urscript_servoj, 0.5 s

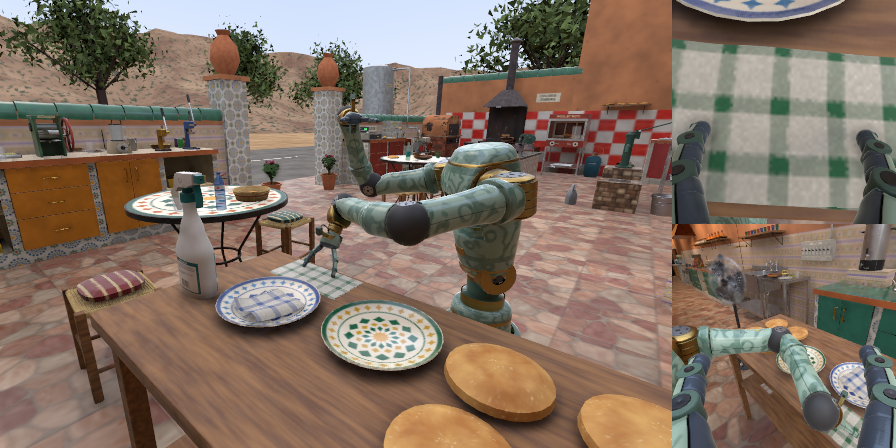R joints 78 33 -10 101 -55 81 -109, 368 -93 1171, -8 99 -7, 100 8 1, 83, tips 0 -50 96, 0 49 97. L joints 92 24 -91 97 -128 103 25, 487 95 819, 40 41 -82, 71 -70 0, 83, tips 0 49 96, 0 -48 97. Torso joints 249. Camera 509 889 1167, -8 -96 -28, -100 8 0
servoj([1.3656, 0.5714, -0.1730, 1.7568, -0.9682, 1.4179, -1.8952]) # right
rq_move(0) # right
set_thumb([0.000, -0.050, 0.096]) # right
set_index([0.000, 0.049, 0.097]) # right
servoj([1.6021, 0.4268, -1.5931, 1.6910, -2.2354, 1.7939, 0.4414]) # left
rq_move(0) # left
set_thumb([0.000, 0.049, 0.096]) # left
set_index([0.000, -0.048, 0.097]) # left
set_torso([0.249])

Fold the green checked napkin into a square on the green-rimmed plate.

servoj([1.3653, 0.5716, -0.1727, 1.7582, -0.9681, 1.4173, -1.8947]) # right
servoj([1.6549, 0.4607, -1.5635, 1.6517, -2.2016, 1.7876, 0.3534]) # left
set_index([0.000, -0.049, 0.097]) # left
